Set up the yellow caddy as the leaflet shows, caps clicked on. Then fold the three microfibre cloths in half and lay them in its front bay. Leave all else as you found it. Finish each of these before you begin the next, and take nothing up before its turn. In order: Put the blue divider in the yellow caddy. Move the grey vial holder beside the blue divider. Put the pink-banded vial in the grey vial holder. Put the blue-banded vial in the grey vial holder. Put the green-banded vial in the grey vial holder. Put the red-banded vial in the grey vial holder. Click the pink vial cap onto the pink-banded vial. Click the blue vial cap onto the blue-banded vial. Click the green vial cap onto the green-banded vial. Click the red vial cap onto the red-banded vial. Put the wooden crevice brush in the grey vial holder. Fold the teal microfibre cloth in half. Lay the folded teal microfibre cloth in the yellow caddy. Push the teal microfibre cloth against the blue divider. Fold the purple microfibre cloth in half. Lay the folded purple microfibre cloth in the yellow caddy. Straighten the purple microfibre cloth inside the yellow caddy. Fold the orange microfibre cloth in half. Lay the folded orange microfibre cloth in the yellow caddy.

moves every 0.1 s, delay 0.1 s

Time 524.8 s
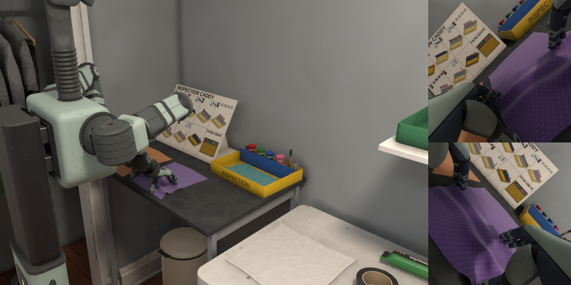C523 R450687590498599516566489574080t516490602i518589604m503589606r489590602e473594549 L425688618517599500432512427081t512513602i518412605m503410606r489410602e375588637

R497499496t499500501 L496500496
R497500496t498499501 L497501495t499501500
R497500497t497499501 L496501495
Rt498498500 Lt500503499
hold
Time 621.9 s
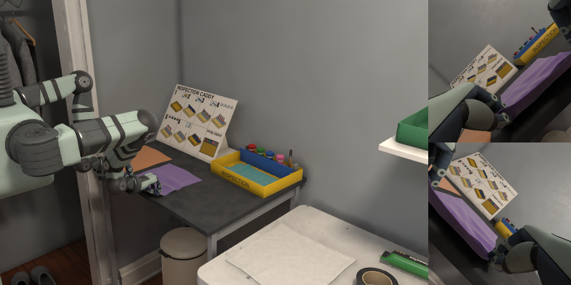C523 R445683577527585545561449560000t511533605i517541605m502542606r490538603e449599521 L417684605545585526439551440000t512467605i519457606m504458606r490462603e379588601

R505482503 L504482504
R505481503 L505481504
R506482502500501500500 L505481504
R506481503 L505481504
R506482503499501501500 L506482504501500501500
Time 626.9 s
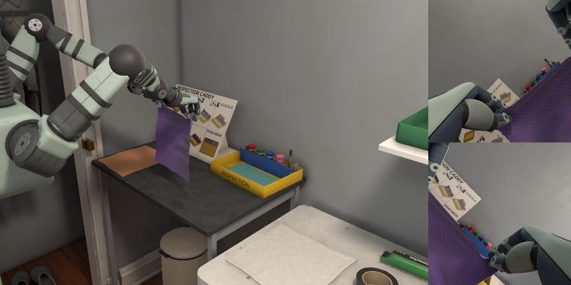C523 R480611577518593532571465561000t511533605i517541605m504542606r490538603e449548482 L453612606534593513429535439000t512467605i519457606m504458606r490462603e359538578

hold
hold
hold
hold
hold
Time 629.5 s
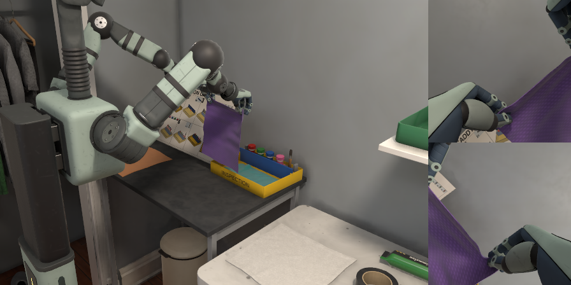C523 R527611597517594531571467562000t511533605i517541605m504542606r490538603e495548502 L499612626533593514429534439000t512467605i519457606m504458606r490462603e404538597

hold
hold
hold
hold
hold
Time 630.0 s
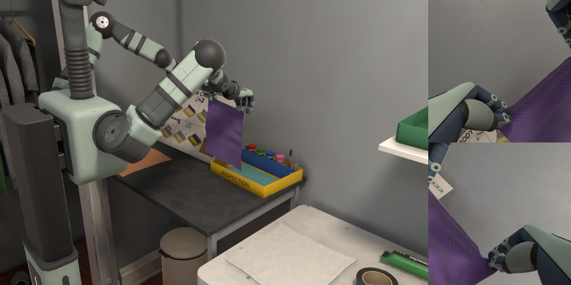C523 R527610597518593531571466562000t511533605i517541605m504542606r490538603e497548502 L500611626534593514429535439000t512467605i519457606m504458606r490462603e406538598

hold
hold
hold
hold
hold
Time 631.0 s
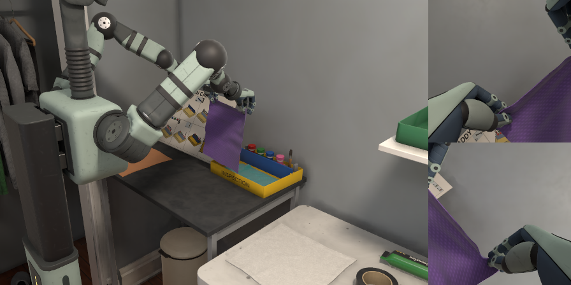C523 R529611597517593531571466562000t511533605i517541605m504542606r490538603e497548502 L501612627533593514429534439000t512467605i519457606m504458606r490462603e407539598

R508500496 L508502496
R510500496 L510503496
R510500496 L511503496
R510500495 L510503496
R509499495 L509503495
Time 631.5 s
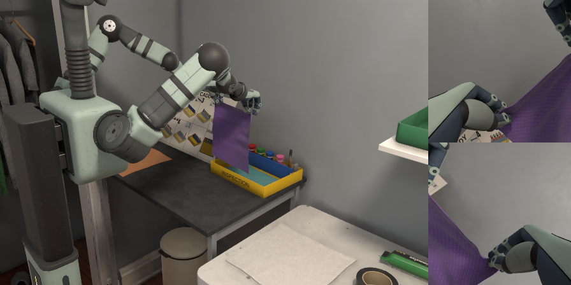C523 R534611595517593531571466562000t511533605i517541605m504542606r490538603e499549500 L507614625533593514429534439000t512467605i519457606m504458606r490462603e412541597

R509499496 L509503495
R508499496 L508503496
R506500497 L507502497
R504500498 L505502498499500499500
R503499498 L503501499
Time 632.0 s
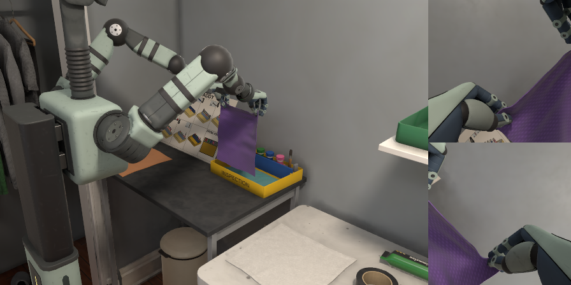C523 R539611593518593531571466562000t511533605i517541605m504542606r490538603e501551498 L512616623533593514429534439000t512467605i519457606m504458606r490462603e417544595

hold
hold
hold
R498499500
hold
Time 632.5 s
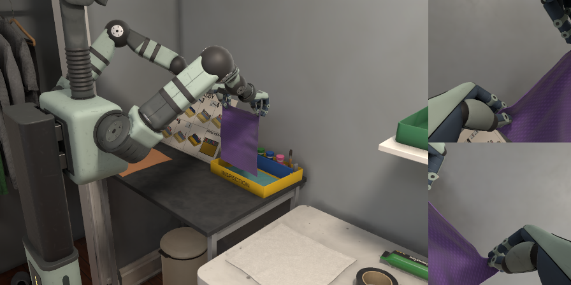C523 R540611593518593531571466562000t511533605i517541605m504542606r490538603e501551498 L513616622534593513429534438000t512467605i519457606m504458606r490462603e418544595

hold
hold
hold
hold
R498499500
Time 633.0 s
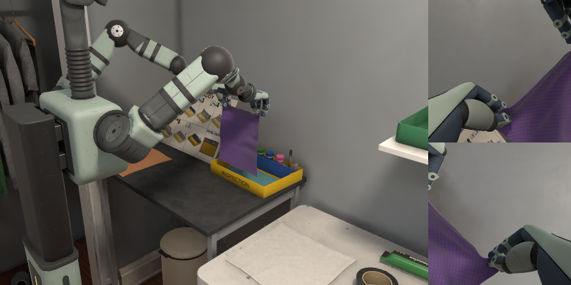C523 R540611593518593531571466562000t511533605i517541605m504542606r490538603e501551498 L513616622534593513429534438000t512467605i519457606m504458606r490462603e418544595

hold
R498499500
hold
hold
R498499500
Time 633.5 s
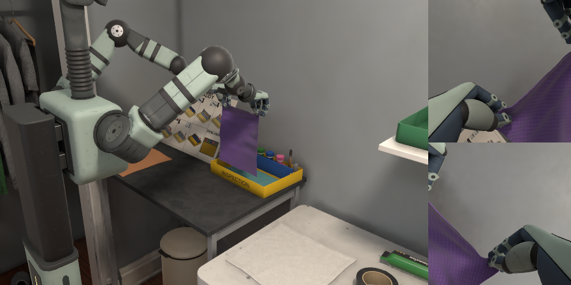C523 R540611593518593531571466562000t511533605i517541605m504542606r490538603e501551498 L513616622534593513429534438000t512467605i519457606m504458606r490462603e418544595

hold
R498500500 L499500500
R499501500 L499501500
R499503500 L499503500
R500505501 L499505501
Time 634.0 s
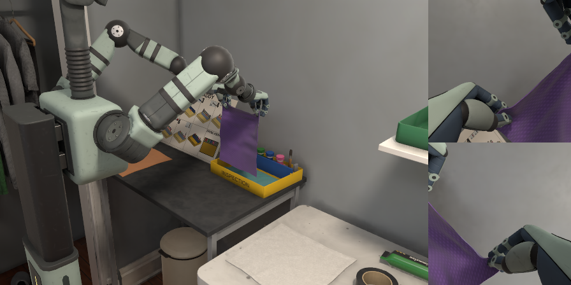C523 R540612593518593531571466562000t511533605i517541605m504542606r490538603e501551498 L513617622534593513429534438000t512467605i519457606m504458606r490462603e418545595

R500507501 L500507501
R500508501 L500508501
R500508501 L500509502
R500509501 L500509502500501500500
R501509501501501500500 L500509501
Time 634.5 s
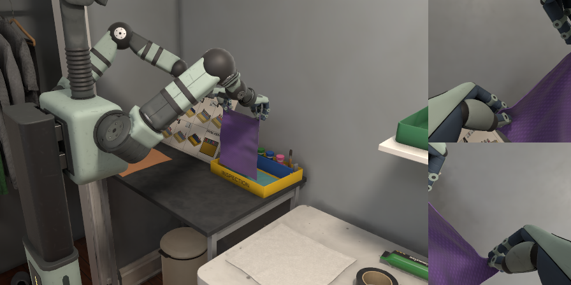C523 R541616594517593531571466562000t511533605i517541605m504542606r490538603e502553499 L514621623534593513429534438000t512467605i519457606m504458606r490462603e420547596

R501508502 L500509502
R501508502 L501508502
R501508502 L502508502
R502508502 L502508503
R502508503 L502508503
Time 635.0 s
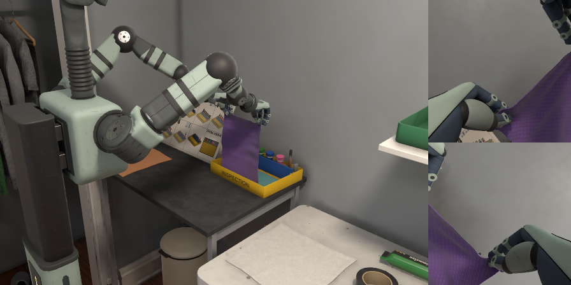C523 R542621595518593532572466561000t511533605i517541605m504542606r490538603e504555501 L515626624534593512428534439000t512467605i519457606m504458606r490462603e423550598

R502508503 L502508503
R503507503 L502507504
R503507503 L503506504501500500500
R503507504 L503507503
R504506504 L503507504500500500500
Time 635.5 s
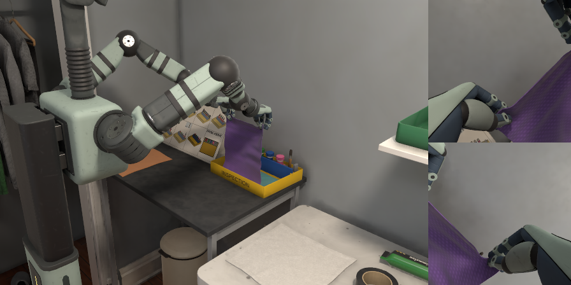C523 R545626597518593532572466561000t511533605i517541605m504542606r490538603e505558504 L518631626534593513428534439000t512467605i519457606m504458606r490462603e426554599

R504506504 L503506505
R503506504 L503506505
R503506504 L504506504
R504507504 L503507504
R504506504 L503506504
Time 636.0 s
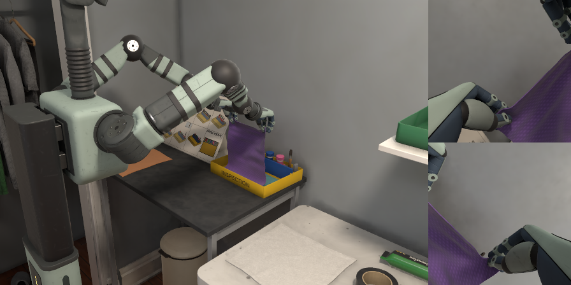C523 R547630599518593532572466561000t511533605i517541605m504542606r490538603e506561507 L520635629533593513428534439000t512467605i519457606m504458606r490462603e429558600

R503506504 L504506504
R504506504 L504506504
R504506504 L503507504
R503507504 L503507504
R503506504 L503506504
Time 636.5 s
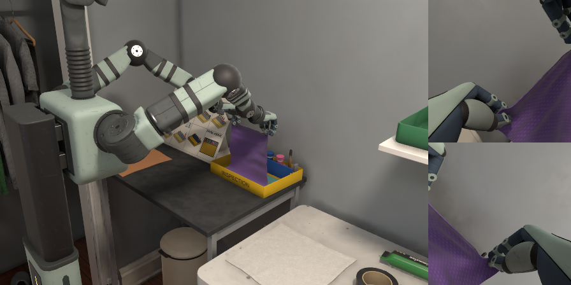C523 R550634602518593532572466561000t511533605i517541605m504542606r490538603e507565510 L523639631533593513428534439000t512467605i519457606m504458606r490462603e431562601

R504506503500500499500 L503506504
R504506503 L504506504
R504506504 L504507504
R503507504 L503506505
R503507504 L503506505
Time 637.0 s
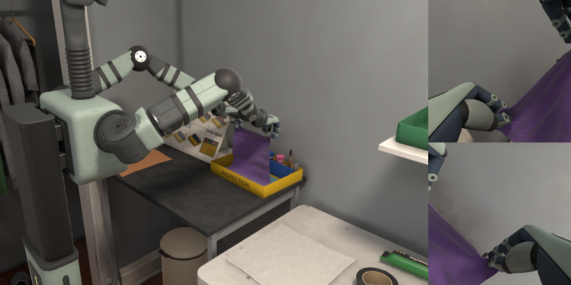C523 R553638604518593532571465561000t511533605i517541605m504542606r490538603e508568514 L526643633533593513428534439000t512467605i519457606m504458606r490462603e434567602

R504506504 L503506504
R504506504 L503507504
R504506504 L504506504
R503507503 L504506504
R504506503 L503506504
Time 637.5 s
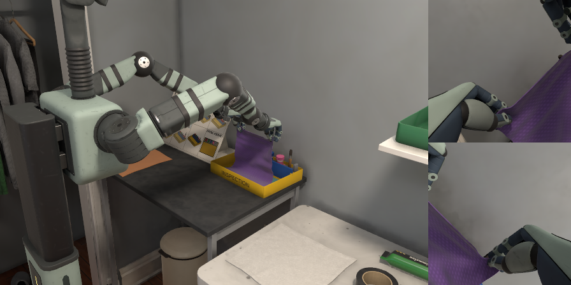C523 R556642607518593532571465561000t511533605i517541605m504542606r490538603e508572517 L529647636533593513428534439000t512467605i519457606m504458606r490462603e436572602

R504506504 L503506504
R503506504 L503506504
R503506504 L503507504
R503506504 L503506504
R504506504 L503506504
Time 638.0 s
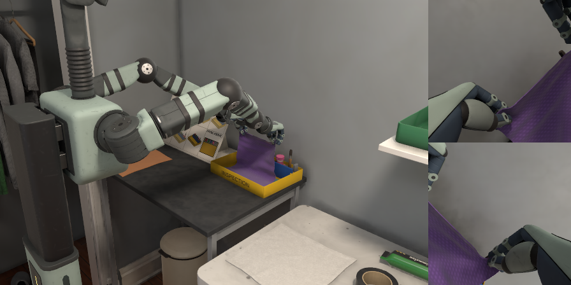C523 R559646609518593532571465561000t511533605i517541605m504542606r490538603e508576520 L532651638533593513428534439000t512467605i519457606m504458606r490462603e438578603

R504506504 L503506504
R503506504 L503506504
R503506504 L504506504
R504506503 L503506504
R504506503 L503506503
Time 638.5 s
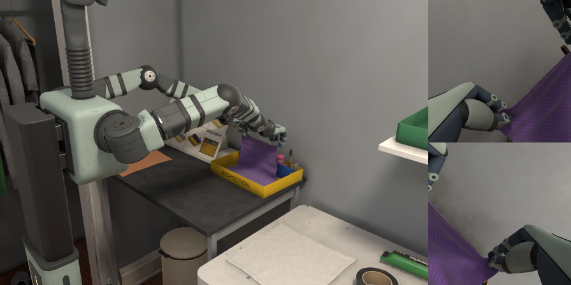C523 R561650611518593532571465561000t511533605i517541605m504542606r490538603e508581523 L535655641533593513428534439000t512467605i519457606m504458606r490462603e440585602

R502506503 L502505503
R502504503 L501504503
R501502502 L500502502
R500500500 L499501501
hold
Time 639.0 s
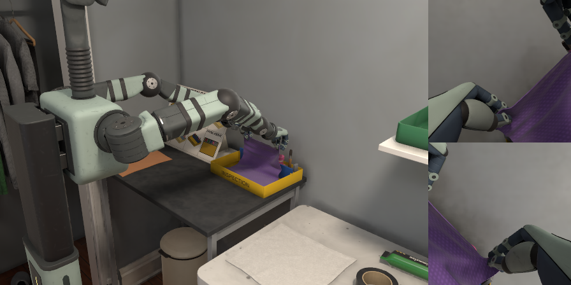C523 R564653613518593532571465561000t511533605i517541605m504542606r490538603e507585526 L537658643533593513428534439000t512467605i519457606m504458606r490462603e441590602

L498499499
hold
hold
R498500499 L497499499
R496501498 L496500498
R495502496499500501500 L494501497
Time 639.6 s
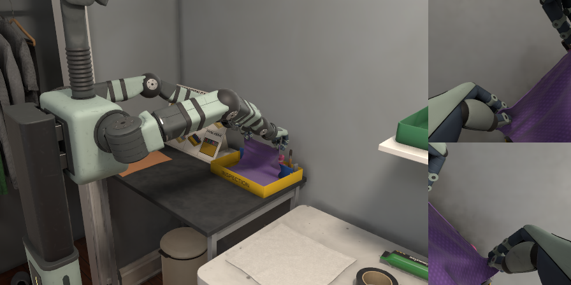C523 R564653613518593532571465561000t511533605i517541605m504542606r490538603e508585526 L537658643533593513428534439000t512467605i519457606m504458606r490462603e441591602

R494501495 L493502496499500500500
R493502495 L493501496
R492503494e503503496 L492502495499500501500
R492504494499499501500 L491503494
R492504494 L491503494
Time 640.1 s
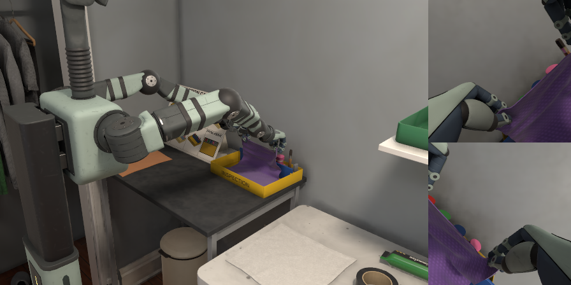C523 R561655611517594531572467561000t511533605i517541605m504542606r490538603e509584524 L534660640533594512428533439000t512467605i519457606m504458606r490462603e440588603

R492503494 L492503495499500501500
R492503493499500500500 L492503495
R492503494499500501500 L492502495
R492504494499500501500 L492502495
R493505494 L492503495499500501500
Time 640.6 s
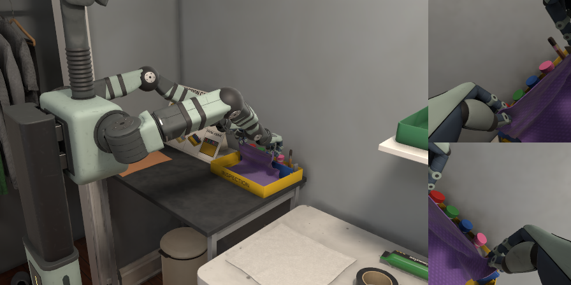C523 R557658608515594530572469562000t511533605i517541605m504542606r490538603e510583521 L530662637532594511428532438000t512467605i519457606m504458606r490462603e439585603

R494505494499500501500 L492505495
R494506495 L493505495499500501500
R494506495499500501500 L493505496499500501500
R493506495498500501500 L493505496499499501500
R493506495 L493505496499499501500
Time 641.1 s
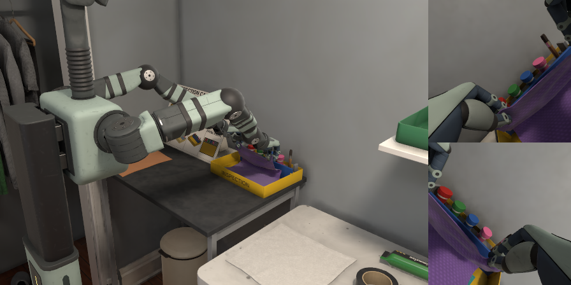C523 R554661605513595528572471563000t511533605i517541605m504542606r490538603e510583520 L527665635530595509427529438000t512467605i519457606m504458606r490462603e439584603

R494506495499500501500 L494505496499500501500
R494506495 L494505496499500501500
R494506495499500501500 L493505496499500501500
R494506495499500501500 L493505496499500501500
R493506495499500501500 L493505496499500501500
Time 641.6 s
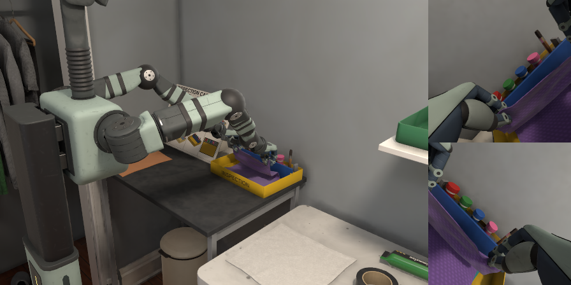C523 R552665602512596526573474563000t511533605i517541605m504542606r490538603e511583519 L525668632528596508427526437000t512467605i519457606m504458606r490462603e439583604

R493506495499500501500 L493505496499500502500
R495507496498500502500 L494505496
R496508496 L495506496499500501500
R495508497499500501500 L495507496498500501500
R495508497499500501500 L494507497498500501500
